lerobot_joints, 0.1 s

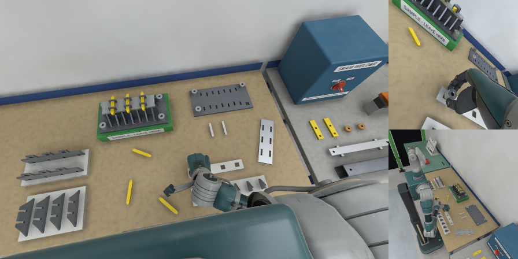R joints -13 31 -53 124 -25 -74 63, 275 -42 39, -1 -1 -100, 100 0 -1, 20, tips 15 28 125, 24 62 126, 6 63 125, -10 41 57, -21 41 52. Torso joints 892. Base. Head -10 64. Camera 112 -14 742, 43 -7 -90, -17 -98 0
{"j1.pos": -12.9, "j2.pos": 31.0, "j3.pos": -53.1, "j4.pos": 124.2, "j5.pos": -25.2, "j6.pos": -73.8, "j7.pos": 62.9, "grip.pos": 20, "thumb_x.pos": 14.6, "thumb_y.pos": 27.7, "thumb_z.pos": 124.6, "index_x.pos": 24.5, "index_y.pos": 61.7, "index_z.pos": 126.2, "middle_x.pos": 6.4, "middle_y.pos": 62.9, "middle_z.pos": 125.3, "ring_x.pos": -9.5, "ring_y.pos": 40.9, "ring_z.pos": 57.1, "little_x.pos": -21.3, "little_y.pos": 40.6, "little_z.pos": 52.3, "t1.pos": 891.6, "forward.pos": 0.0, "left.pos": 0.0, "turn_left.pos": 0.0, "pan.pos": -10.0, "tilt.pos": 64.0}

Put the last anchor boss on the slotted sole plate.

{"j1.pos": -11.3, "j2.pos": 33.5, "j3.pos": -50.8, "j4.pos": 127.0, "j5.pos": -20.8, "j6.pos": -75.0, "j7.pos": 61.1, "grip.pos": 5, "thumb_x.pos": 17.0, "thumb_y.pos": 43.6, "thumb_z.pos": 120.0, "index_x.pos": 22.5, "index_y.pos": 51.1, "index_z.pos": 122.7, "middle_x.pos": 5.8, "middle_y.pos": 55.7, "middle_z.pos": 122.7, "ring_x.pos": -10.5, "ring_y.pos": 41.7, "ring_z.pos": 56.5, "little_x.pos": -21.4, "little_y.pos": 41.6, "little_z.pos": 51.3, "t1.pos": 891.8, "forward.pos": 0.0, "left.pos": 0.0, "turn_left.pos": 0.0, "pan.pos": -10.0, "tilt.pos": 63.8}
